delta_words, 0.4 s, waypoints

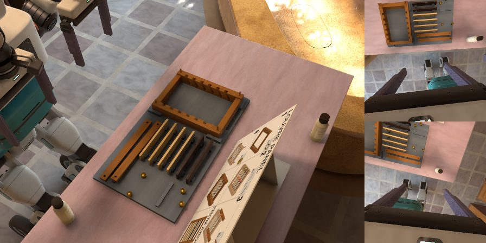R -381 690 548, 0 100 0, -43 0 -90, 128. L -267 682 797, 0 100 0, -43 0 -90, 128. Base. Camera 1023, -3 79 61, 100 3 0

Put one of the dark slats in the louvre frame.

R left 1 near 1 tipaway 0 L near 1 B545496389
